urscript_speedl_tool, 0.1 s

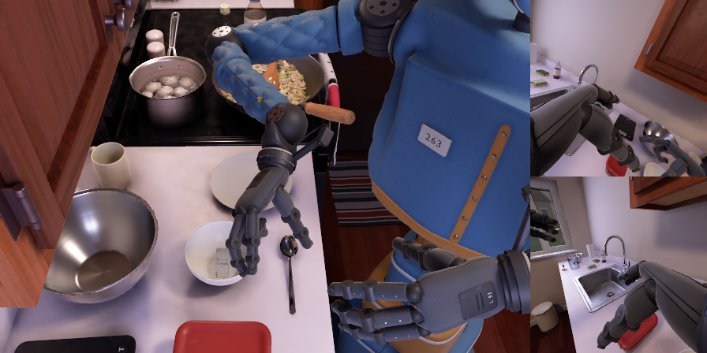R 20 649 474, 29 68 -68, -79 -23 -57, 96, tips 17 -13 122, 29 106 123, 6 107 125, -13 40 67. L 127 504 342, -64 49 59, 71 9 70, 96, tips 17 13 122, 29 -106 124, 6 -107 125, -18 -107 121. Camera 909, 0 71 70, 100 0 0

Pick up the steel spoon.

speedl(in_tool([-0.095, -0.126, 0.165, 0.45, -0.56, 0.88]), a=5) # right
rq_move(0) # right
set_thumb([0.000, 0.000, 0.000]) # right
set_index([0.000, 0.000, 0.000]) # right
set_middle([0.000, 0.000, 0.000]) # right
set_ring([0.000, 0.000, 0.000]) # right
speedl(in_tool([0.000, 0.000, 0.000, 0.00, 0.00, 0.00]), a=5) # left
rq_move(0) # left
set_thumb([0.000, 0.000, 0.000]) # left
set_index([0.000, 0.000, 0.000]) # left
set_middle([0.000, 0.000, 0.000]) # left
set_ring([0.000, 0.000, 0.000]) # left
